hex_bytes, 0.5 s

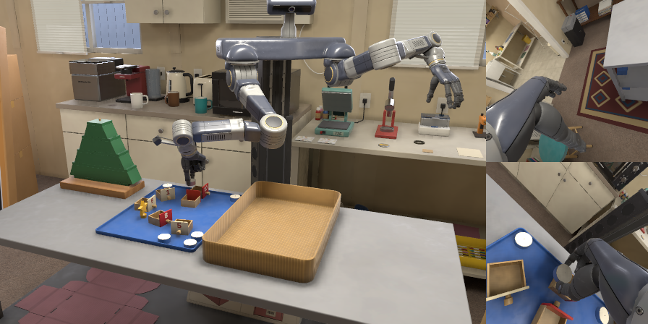R -193 564 1484, 0 100 0, 17 0 98, 19, tips 15 24 125, 15 72 126, 7 44 69, -10 40 61, -21 39 55. L 736 293 1588, 0 100 0, -32 0 95, 96, tips 15 12 123, 21 -106 124, 4 -106 125, -13 -107 122, -28 -104 102. Base. Camera 629, 0 32 95, 100 0 0

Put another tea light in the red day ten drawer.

69581279C7FF8019BBF4F8008008008008008008008017F280180B7F27FF80D7F47FC7FF801800800800000800800800800800800800800800800800800800800800800800800
